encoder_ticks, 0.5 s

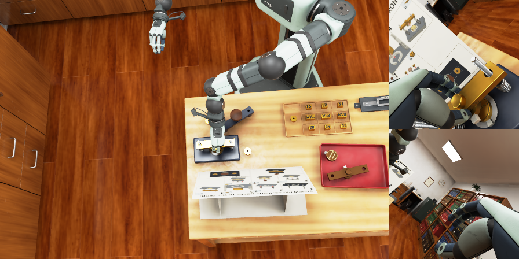R joints 125 79 10 112 -39 -8 -94, 502 -290 196, 58 47 -67, 61 29 74, 38, tips 12 14 104, 20 65 105, 5 65 105, -8 34 56. L joints 100 -4 43 58 66 2 24, 626 130 94, 2 -2 -100, -67 -74 0, 24, tips 12 -20 105, 20 -57 106, 6 -57 106, -9 -36 46. Torso joints 829. Base. Camera 895 516 1637, -16 -30 -94, -69 72 -11
3468,2952,2161,3323,1608,1954,974,38,12,14,104,20,65,105,5,65,105,-8,34,56,3187,1997,2540,2706,2804,2073,2317,24,12,-20,105,20,-57,106,6,-57,106,-9,-36,46,829,0,0,2048

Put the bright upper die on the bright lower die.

3470,2954,2159,3324,1609,1954,973,38,12,14,104,20,64,105,5,65,105,-8,34,56,3169,1994,2531,2695,2789,2079,2313,9,16,-49,93,18,-40,101,5,-43,100,-9,-36,47,829,0,0,2048
